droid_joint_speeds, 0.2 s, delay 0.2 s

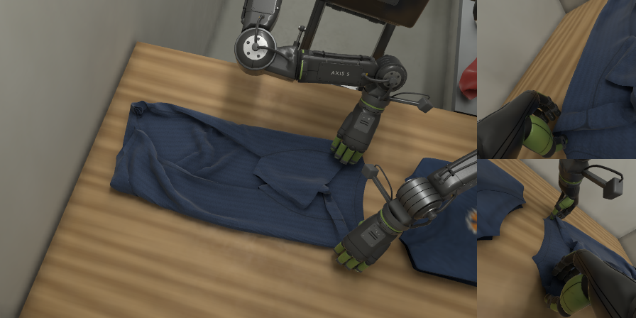R joints 67 -6 -96 100 31 -103 106, 370 125 18, 1 -1 -100, 100 -7 1, 34, tips 15 22 124, 21 71 126, 4 71 125, -13 71 122, -28 74 109. L joints 78 42 -96 81 71 -40 20, 601 187 17, 0 1 -100, -89 46 0, 34, tips 15 -22 124, 21 -72 125, 4 -71 125, -13 -72 122, -28 -74 109. Torso joints 365. Base. Camera 856 10 970, -34 -14 -93, -39 92 1

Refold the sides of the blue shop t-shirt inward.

[-0.01, -0.01, -0.01, -0.02, -0.01, 0.02, 0.00, 0.64, 0.000, 0.000, 0.000, 0.000, 0.000, 0.000, 0.000, 0.011, 0.000, 0.000, 0.000, 0.000, 0.000, 0.000, 0.000, -0.02, -0.01, 0.00, -0.02, -0.01, 0.02, 0.00, 0.64, 0.000, 0.000, 0.000, 0.000, 0.000, 0.000, 0.000, 0.000, 0.000, 0.000, 0.000, 0.000, 0.000, 0.000, 0.000, 0.000, 0.000, 0.000, 0.00]
